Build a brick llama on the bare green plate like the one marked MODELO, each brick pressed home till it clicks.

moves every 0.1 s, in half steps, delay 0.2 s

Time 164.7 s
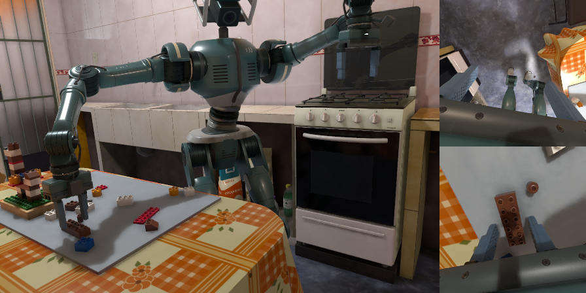C514 R397598450500600500560500580049e391505514 L600515494500600500407501462110e622471565

R500506500
hold
R502500499500500500460
R500500500500500500460
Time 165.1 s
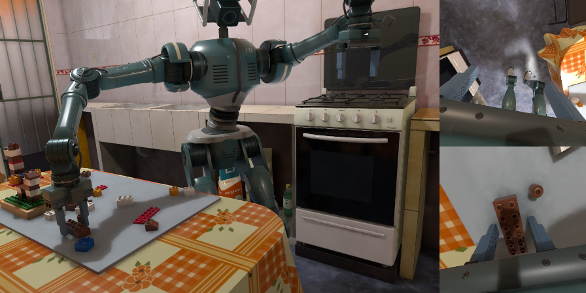C514 R397602450500600500560500580049e392506513 L600515494500600500407501462110e622471565

R500500500500500500460
R500500500500500500464
hold
hold
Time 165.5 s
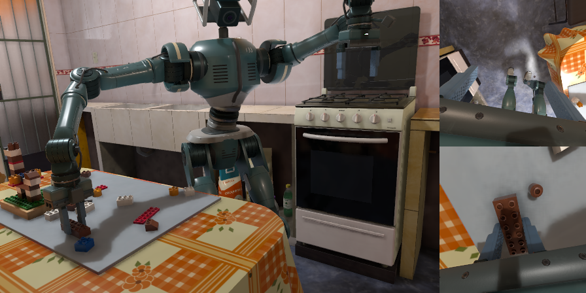C514 R397601450500600500560500580031e392506513 L600515494500600500407501462110e622471565

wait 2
R498472505
R493446514
R477436535500498500500
R465444559
